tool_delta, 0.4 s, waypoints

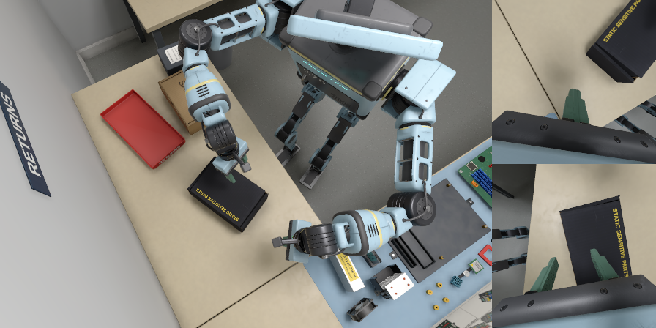R -25 976 343, 21 97 -15, -60 0 -80, 62. L 113 988 115, -36 93 8, 15 -2 99, 0. Base. Camera 1958, 0 94 35, 100 0 0

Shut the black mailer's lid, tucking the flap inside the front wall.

R430497483474502492442 L506571528526506536500 B500500500
